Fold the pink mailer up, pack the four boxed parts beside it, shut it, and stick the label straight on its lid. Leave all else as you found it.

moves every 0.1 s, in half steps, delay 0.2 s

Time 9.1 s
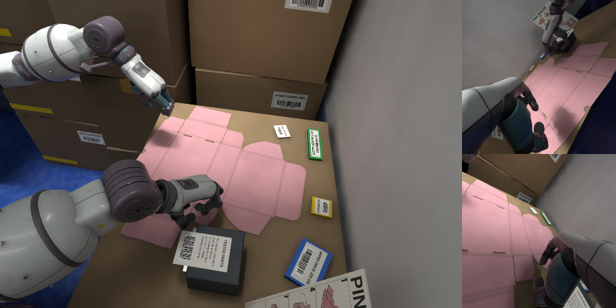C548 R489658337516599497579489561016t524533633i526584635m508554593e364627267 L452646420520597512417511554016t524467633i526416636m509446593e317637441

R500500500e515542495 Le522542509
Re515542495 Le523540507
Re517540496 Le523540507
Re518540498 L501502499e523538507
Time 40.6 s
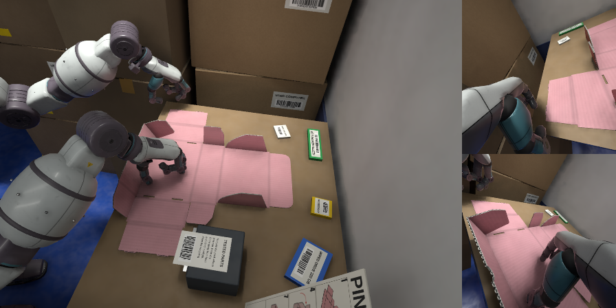C548 R460665373501600501591499542049t522511653i521606654m509554591e369656281 L452662453494600497409493459026t524474634i525409635m508446593e333662432

L503504500e516504447
Le507502474
hold
hold
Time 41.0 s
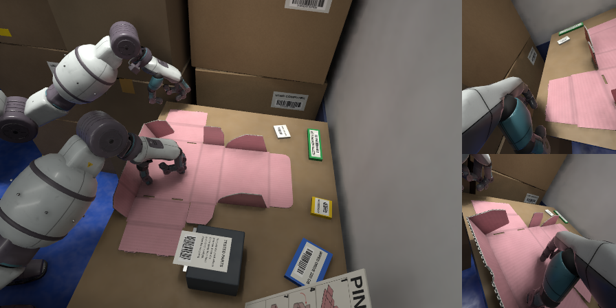C548 R460665373501600501591499542049t522511653i521606654m509554591e369656281 L452662453494600497409493459026t524474634i525409635m508446593e336663421

hold
L503528500e479504529
L503550500e462506554
L501550501e465504552
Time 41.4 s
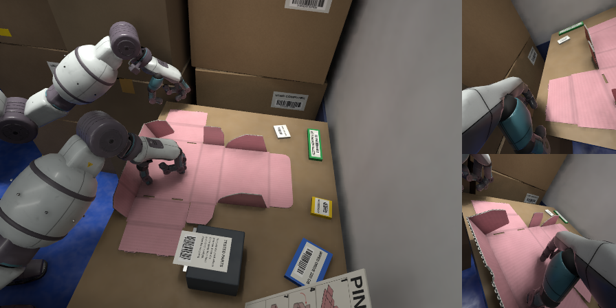C548 R460665373501600501591499542049t522511653i521606654m509554591e369656281 L452663453494600498409493459026t524474634i525409635m508446593e335663424

L503532500e476500535
L503516494e484498524
L502508489e490498520
L500506482e491500516
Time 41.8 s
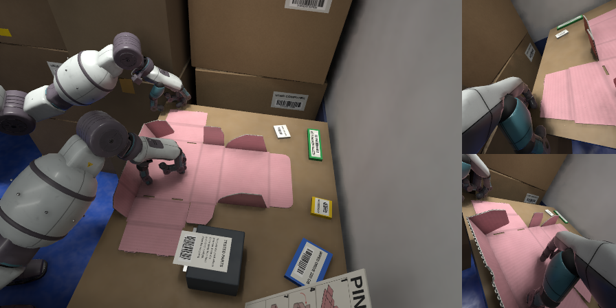C548 R460665373501600501591499542049t521511653i521606654m509554591e369656281 L452670453494600498409493459026t524474634i525409635m508446593e330664432

L499506477e492500515
L501506484e495500509
hold
hold
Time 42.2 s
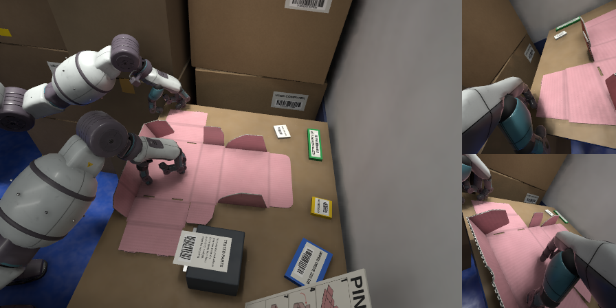C548 R460665373501600501591499542049t521511653i521606654m509554591e369656281 L451670450494600498409494458027t524474634i524407635m508446593e328664435

L504506490i501503500
L505504488
Li501504499
L505506488i501505499
hold
Li501506499
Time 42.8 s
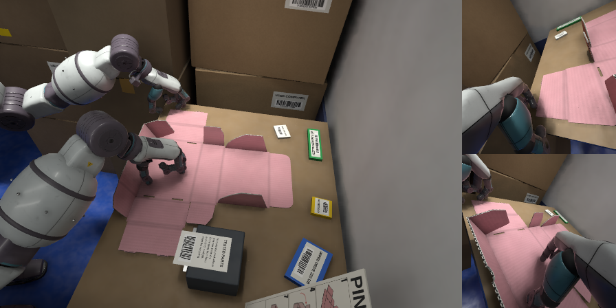C548 R460665373501600501591499542049t521511653i521606654m509554591e369656281 L451670450494600498410494457027t524474634i524407636m508446593e328664435

L504504490
L505498491
L505492494i501507498
L505486494
L504482493
L504476487i501506498
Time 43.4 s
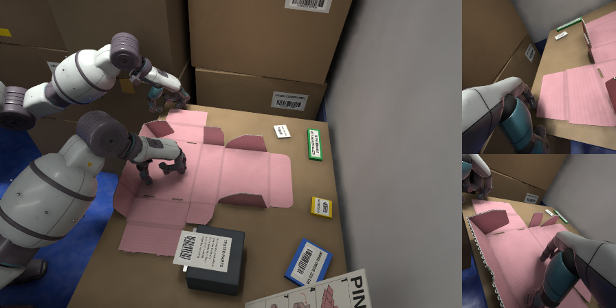C548 R460665373501600501591499542049t521510653i521606654m509554591e369656281 L452668450494600497410494457026t524474634i524408636m508446593e329663436

L502470483i501506498
L501462474i501506498
L499458465
L499456450e520490499
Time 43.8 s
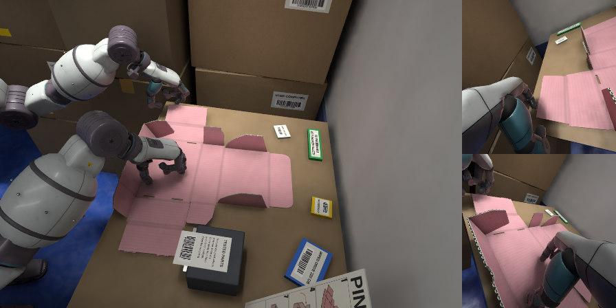C548 R460665373501600501591499542049t521510653i521606654m509554591e369656281 L452661448494600497410494458026t524474634i525409635m508446593e332662435

L499464450e514486520
L502488491e503486535
L505512542
L508536560494498500500i500502500
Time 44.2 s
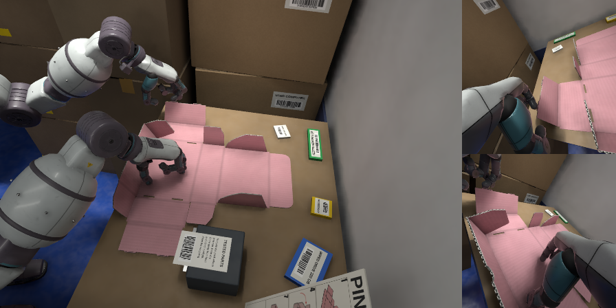C548 R460665373501600501591499542049t522511653i521606654m509554591e369656281 L451653441494600498409494458025t524474634i525413634m508446593e335659439

L504554549490494496500i500500501
L502568528487492494500i500497501
L501570511487492494500i500496501
L502548504i499496501
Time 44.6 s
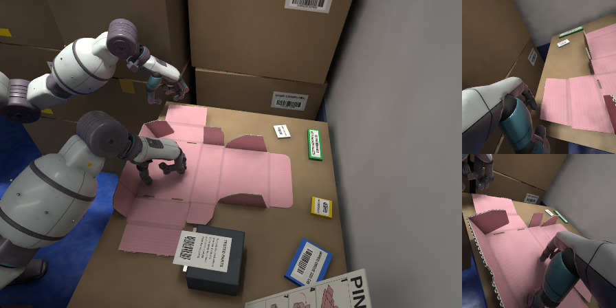C548 R460665373501600501591499542049t521510653i521606654m509554591e369656281 L452663451496600491411493456024t524474634i525413634m508446593e329661440

L501520501
hold
L503504500
hold
